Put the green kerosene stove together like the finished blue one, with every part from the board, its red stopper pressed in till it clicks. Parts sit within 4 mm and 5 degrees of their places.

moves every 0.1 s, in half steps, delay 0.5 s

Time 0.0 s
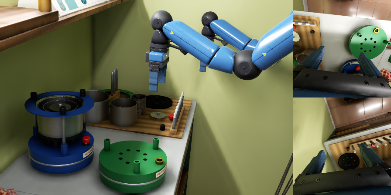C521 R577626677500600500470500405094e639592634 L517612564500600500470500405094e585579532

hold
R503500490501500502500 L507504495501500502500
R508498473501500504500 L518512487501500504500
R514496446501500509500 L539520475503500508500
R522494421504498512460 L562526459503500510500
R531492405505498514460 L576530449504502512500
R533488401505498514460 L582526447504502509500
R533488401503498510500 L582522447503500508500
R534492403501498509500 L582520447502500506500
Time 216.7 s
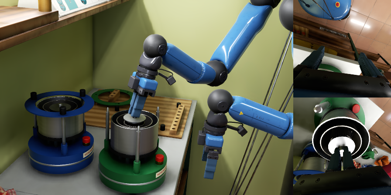C521 R497624524475596488544500410012e569601576 L558659505494600500492500400094e639618507

R500508500
R500504500
hold
hold
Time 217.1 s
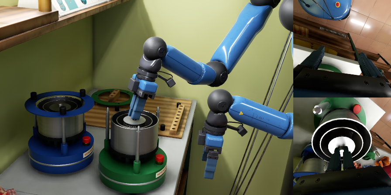C521 R497626525475596488544500410012e569601577 L558659505494600500492500400094e639618507

R500500500500500500512
hold
hold
hold
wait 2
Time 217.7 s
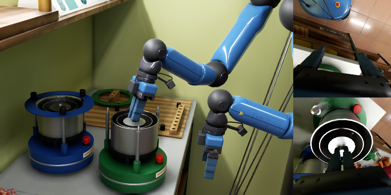C521 R497627525475596488544500410012e569602577 L558659505494600500492500400094e639618507

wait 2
R500486500
R500474503
R497468520500508503500
R492468545499518506500
R489476574497526507500
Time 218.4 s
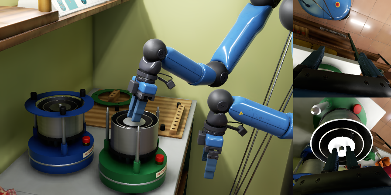C521 R497628525475596488544500410024e569602577 L558659505494600500492500400094e639618507

R486488595497532507500
R487502607499534506500
R487510610501534504500
R490518610501532504500
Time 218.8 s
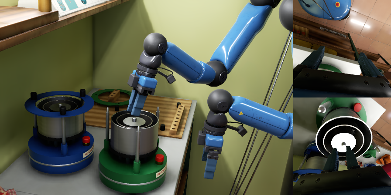C521 R496622528473596489540500408024e569601577 L558659505494600500492500400094e639618507

R491522609500532503500
R493526608500530503500
R495528607501528502500
R495532607501528502500
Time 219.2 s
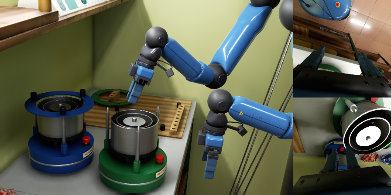C521 R493620549467594494517500401024e571606585 L558659505494600500492500400094e639618507

R493532605501528502523
R496534606501528502500
R498532604501528502500
R498534604501526502500
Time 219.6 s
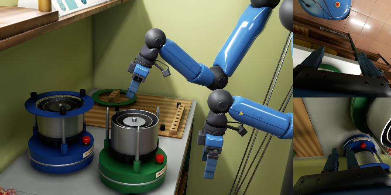C521 R491626573464593502494500400024e575612596 L558659505494600500492500400094e639618507

R498534604500526500500
R499534606502526499500
R499534606502526499500
R499536603500526500500
